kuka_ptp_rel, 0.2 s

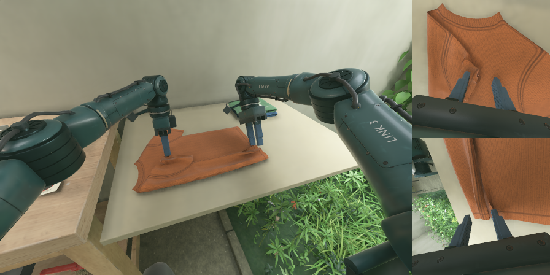R joints 103 25 -130 45 -51 112 -80, 502 -312 45, -59 -3 -81, 81 3 -59, 40. L joints 91 -7 -88 31 99 -102 -50, 556 2 37, -24 -2 -97, 97 2 -24, 44. Torso joints 267. Base. Head -15 36. Camera 114 -23 390, 78 -21 -59, -26 -97 0

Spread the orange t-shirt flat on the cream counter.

R: PTP_REL {A1 3.14, A2 1.75, A3 0.88, A4 3.56, A5 -1.28, A6 -4.00, A7 1.55}
R: GRIP(42.5)
L: PTP_REL {A1 1.35, A2 2.35, A3 0.48, A4 5.44, A5 -0.80, A6 1.20, A7 2.93}
L: GRIP(47.8)
